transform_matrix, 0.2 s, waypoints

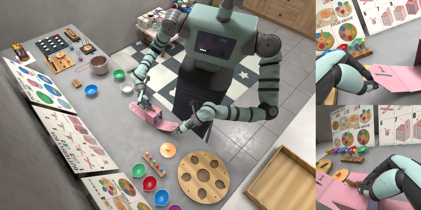R 392 -210 105, 20 86 -47, 95 -28 -11, 0, tips 14 33 104, 14 44 104, 6 37 53. L 454 -25 95, -14 -44 -89, -95 32 0, 0, tips 12 -33 105, 14 -42 105, 5 -37 58. Base. Camera 963 53 992, -55 -21 -81, -37 93 2
right matrix: 0.227 0.953 0.202 0.392 0.421 -0.283 0.862 -0.210 0.878 -0.111 -0.466 0.105; gripper: 0.000; thumb: 0.014 0.033 0.104; index: 0.014 0.044 0.104; middle: 0.006 0.037 0.053
left matrix: -0.286 -0.947 -0.144 0.454 -0.840 0.320 -0.439 -0.025 0.462 -0.004 -0.887 0.095; gripper: 0.000; thumb: 0.012 -0.033 0.105; index: 0.014 -0.042 0.105; middle: 0.005 -0.037 0.058
base: 0.000 0.000 0.000

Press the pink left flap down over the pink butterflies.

right matrix: 0.240 0.950 0.199 0.394 0.467 -0.293 0.834 -0.205 0.851 -0.107 -0.514 0.104; thumb: 0.014 0.042 0.101; index: 0.015 0.038 0.102; middle: 0.006 0.037 0.054
left matrix: -0.286 -0.947 -0.147 0.447 -0.839 0.322 -0.439 -0.046 0.463 -0.002 -0.887 0.118; thumb: 0.013 -0.037 0.103; index: 0.015 -0.038 0.104; middle: 0.005 -0.037 0.057
